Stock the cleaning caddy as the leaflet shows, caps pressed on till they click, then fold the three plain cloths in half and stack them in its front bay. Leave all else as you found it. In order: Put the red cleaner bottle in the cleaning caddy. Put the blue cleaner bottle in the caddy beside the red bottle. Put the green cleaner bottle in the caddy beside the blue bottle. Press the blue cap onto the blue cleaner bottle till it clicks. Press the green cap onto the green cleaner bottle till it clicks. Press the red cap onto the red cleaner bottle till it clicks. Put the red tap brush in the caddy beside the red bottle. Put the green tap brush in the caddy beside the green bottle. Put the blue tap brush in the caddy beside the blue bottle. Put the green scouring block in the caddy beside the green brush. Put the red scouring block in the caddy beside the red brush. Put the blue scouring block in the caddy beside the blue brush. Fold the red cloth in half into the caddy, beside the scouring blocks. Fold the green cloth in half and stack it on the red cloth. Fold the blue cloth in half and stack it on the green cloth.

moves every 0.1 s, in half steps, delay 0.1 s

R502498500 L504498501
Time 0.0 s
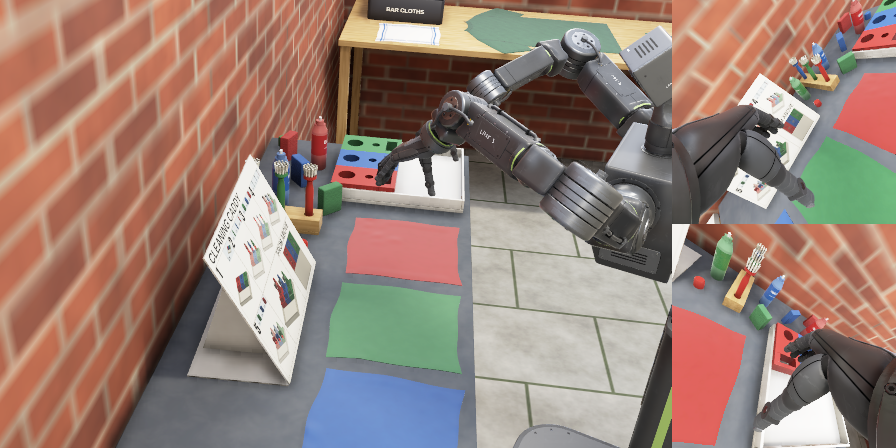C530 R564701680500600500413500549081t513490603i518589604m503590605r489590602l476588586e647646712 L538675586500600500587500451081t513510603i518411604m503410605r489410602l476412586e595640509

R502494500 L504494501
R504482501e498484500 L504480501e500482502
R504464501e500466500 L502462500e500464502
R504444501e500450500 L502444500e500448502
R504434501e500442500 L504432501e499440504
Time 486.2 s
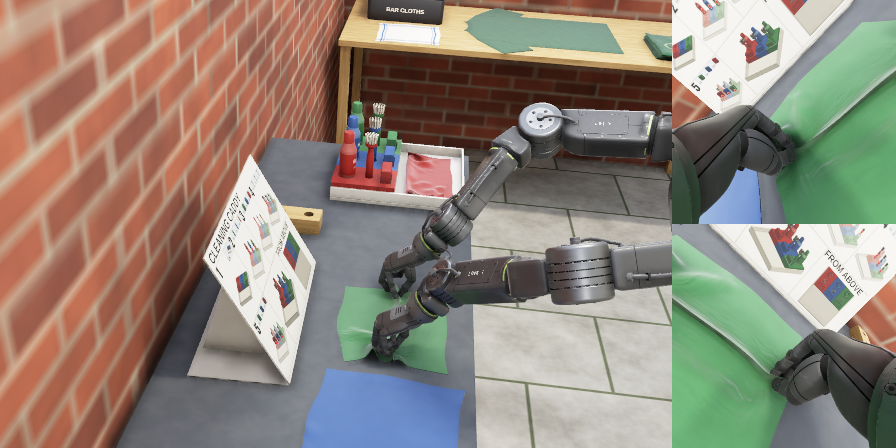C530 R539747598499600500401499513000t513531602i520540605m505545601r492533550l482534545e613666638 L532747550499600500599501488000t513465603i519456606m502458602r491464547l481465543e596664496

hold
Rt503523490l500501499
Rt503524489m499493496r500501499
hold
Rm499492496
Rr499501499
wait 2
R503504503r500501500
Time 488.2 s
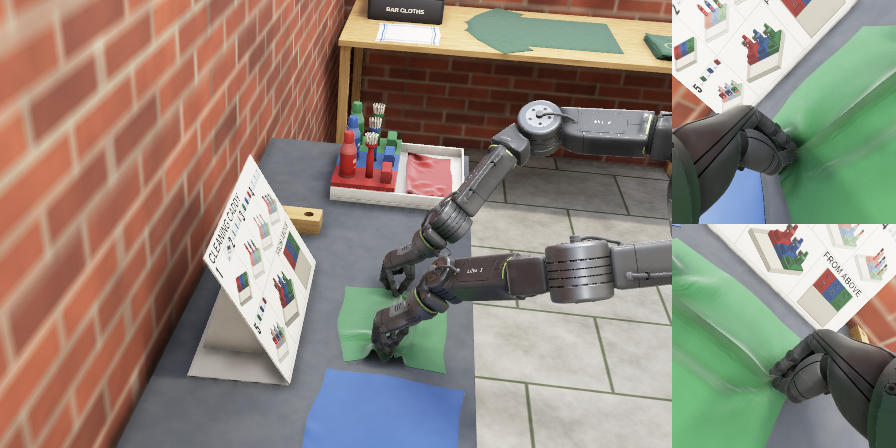C530 R539745599500600500401500513000t512532602i521540605m505544602r491536547l482535543e613665639 L532745550500600500599500488000t513465603i519456606m502458603r491464547l481465543e596663495

R504452501 L504452499i497516493
R504452499t504523489 L504452499t503476488
R506444501e502464509 L506444499e501464494
R508436500 L508436500
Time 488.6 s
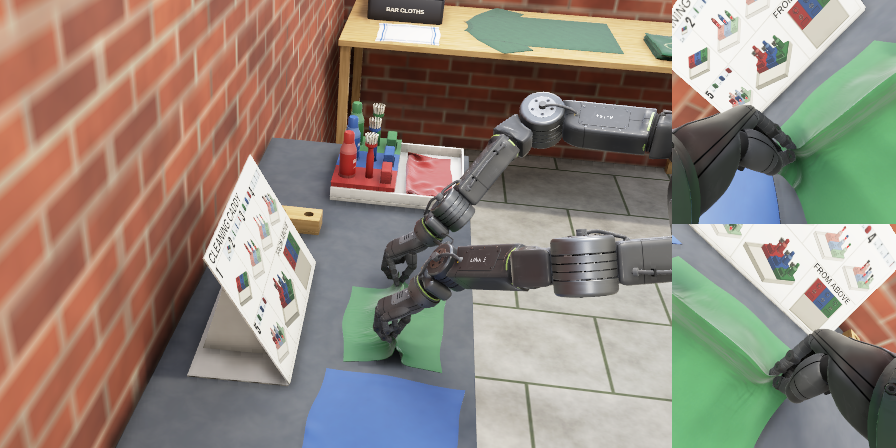C530 R539738598500600500401500513000t512533602i521540605m505544602r491536547l482535543e614661641 L533737550500600500599500488000t513465603i519456606m502459603r491464547l481465543e597658493

R510426500 L511426498i497517492
R513424499 L515424499t503475487
R520424500 L521424498
R527426500 L529428498
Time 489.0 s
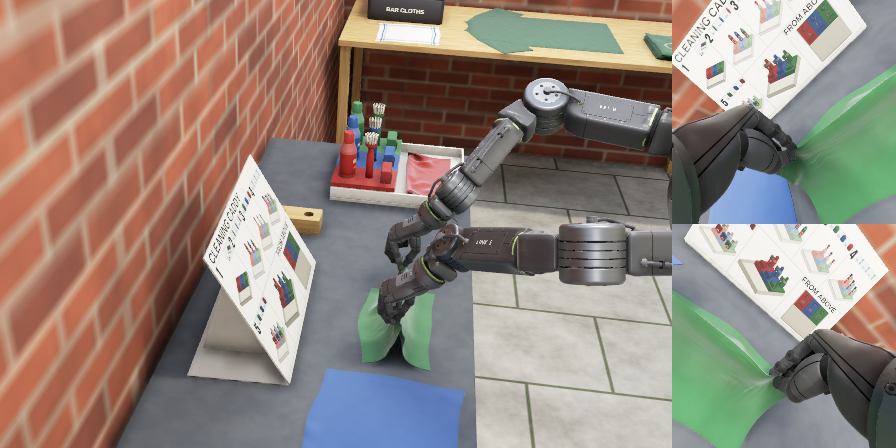C530 R540727598499600500401499513000t512533602i521540605m505544602r491536547l482535543e615654644 L534726550500600500599500488000t513464603i519456606m502459603r491464547l481465543e597651491

R539432498e518454522 L539434500m502508495e510456480
R547438500 L547438500
R557444500 L555444499
R563450501500500498500 L562450499m502509495
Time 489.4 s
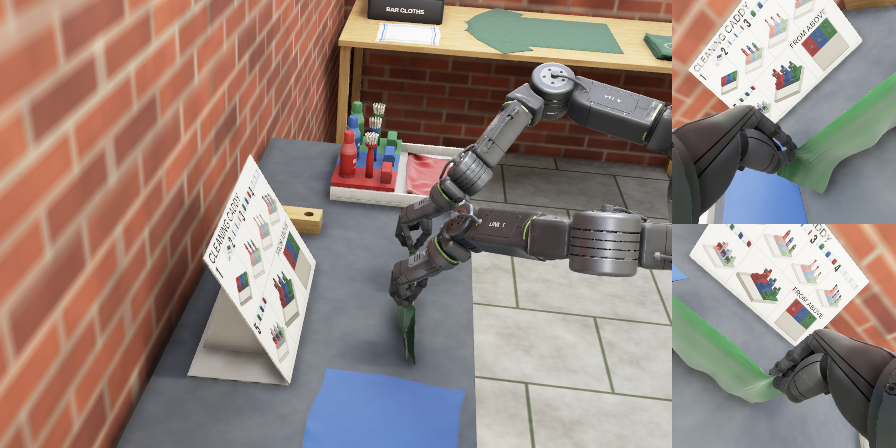C530 R546717598499600500401499513000t512533602i521540605m505544602r491536547l482535543e617647648 L540716550500600500599500488000t513464603i520456606m502459603r491464547l481465543e599645487

R567456500 L567458500
R569462500 L570462498
R572464499e527470528 L572464499i495518492m499510494e517470479
R571466501e527470526 L572466499
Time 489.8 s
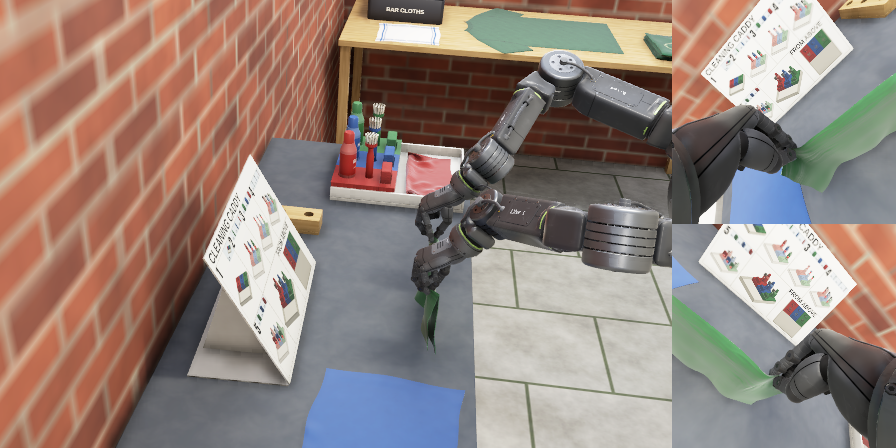C530 R556710598500600500401500513000t512533602i521540605m505544602r491536547l482535543e622642653 L550709550500600500599500488000t514464603i520456606m506458604r491464547l481465543e602639482

R569468500 L567468500t502475486
R563472501 L564472499i494517492
R551476501 L551478501t503474486m501510494
R539482500 L539482500
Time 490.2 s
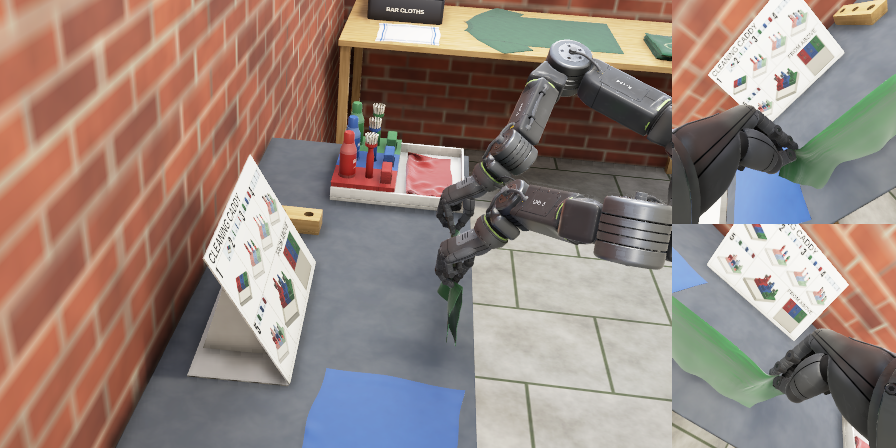C530 R566705598500600500401500513000t512533602i521540605m505544602r491536547l482535543e626637658 L560705550500600500599500488000t514465603i521457606m503458603r491464547l481465543e605635479

L525490499
L513494499
R506498499
hold
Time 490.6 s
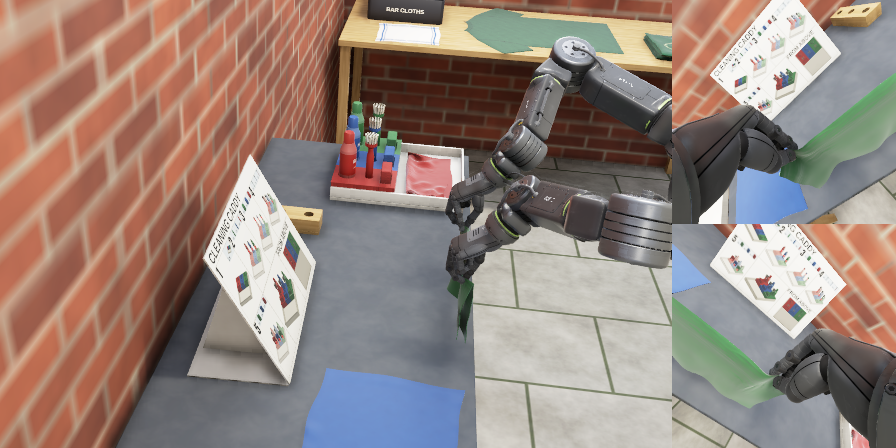C530 R570703598500600500401500513000t512533602i521540605m505544602r491536547l482535543e628636659 L563703550500600500599500488000t514464603i521457606m504458603r491464547l481465543e606634477

hold
hold
hold
hold
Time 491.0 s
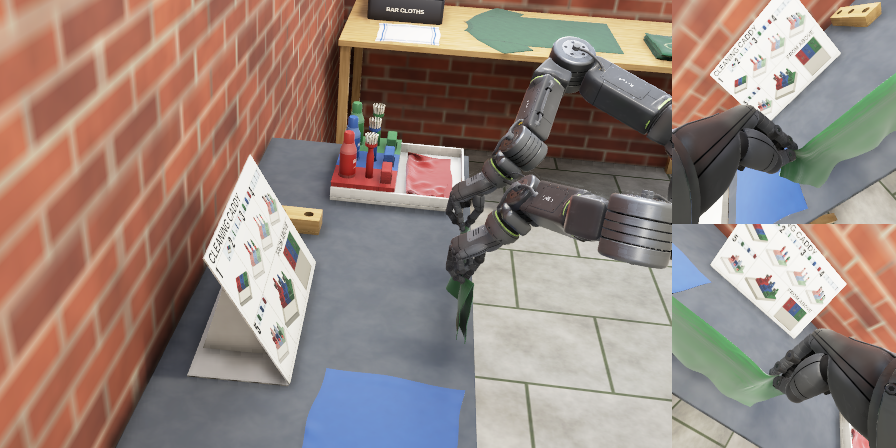C530 R570703598500600500401500513000t512533602i521540605m505544602r491536547l482535543e628636659 L563703550500600500599500488000t514464603i521457606m504458603r491464547l481465543e606634477

hold
hold
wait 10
B500499500
B500494500
